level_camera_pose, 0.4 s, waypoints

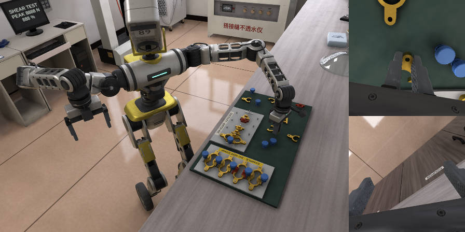R -341 584 669, 0 100 0, 87 0 49, 110. L 410 830 870, 0 100 0, -73 0 -69, 15. Base. Camera 881, -5 63 78, 100 8 0
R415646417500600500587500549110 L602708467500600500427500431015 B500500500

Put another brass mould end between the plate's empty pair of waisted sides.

L580705470500600500441500420000
